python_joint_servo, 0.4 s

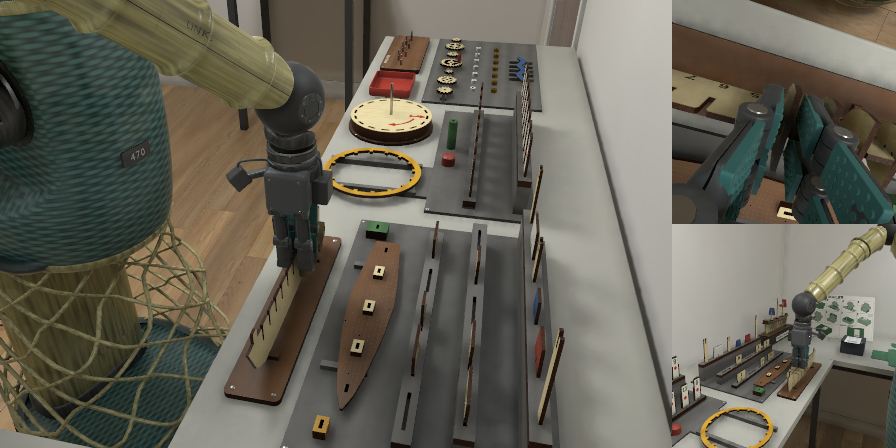R joints 139 23 44 127 -58 -51 56, 543 -39 64, -1 0 -100, -31 95 1, 13. Torso joints 486. Base. Camera 960 -615 591, -43 71 -56, 86 51 -1
arm.servo_j([2.434, 0.402, 0.771, 2.217, -1.018, -0.890, 0.969])
arm.gripper.move(0.013)
torso.move(0.486)
base.move(0.000, 0.000, 0.000)

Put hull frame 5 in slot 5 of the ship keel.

arm.servo_j([2.465, 0.416, 0.786, 2.206, -0.974, -0.924, 0.967])
